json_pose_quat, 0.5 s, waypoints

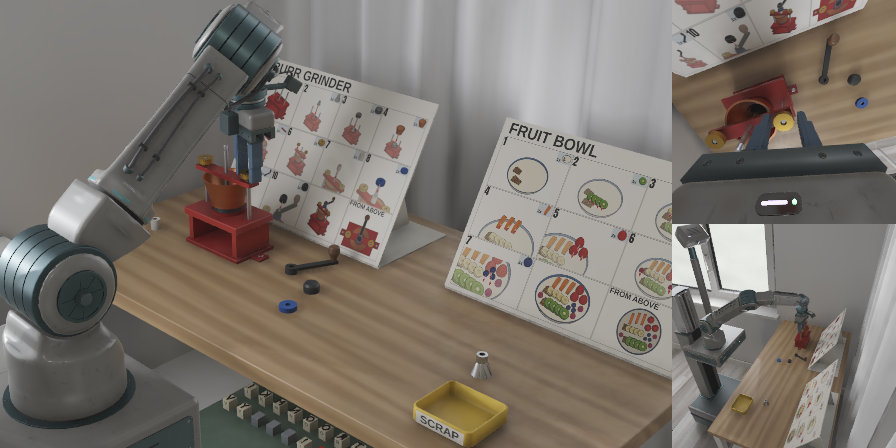R 599 267 160, 0 0 -100, -21 -98 0, 37. Camera -546 -1069 858, 65 64 -41, 70 -71 1
{"arm": {"position": [0.599, 0.267, 0.160], "rotation": [0.002, -0.994, 0.107, 0.000], "gripper": 0.037}}

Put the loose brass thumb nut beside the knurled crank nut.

{"arm": {"position": [0.599, 0.268, 0.161], "rotation": [0.002, -0.780, 0.625, 0.000]}}
